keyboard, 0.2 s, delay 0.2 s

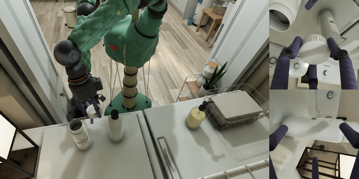R -202 648 360, 14 27 -95, 53 -83 -16, 102. L -129 509 333, 21 96 -17, 28 11 95, 58. Camera 754, 4 75 66, 100 -6 0

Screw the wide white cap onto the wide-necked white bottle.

L> d1 r2 w1 q5 x12
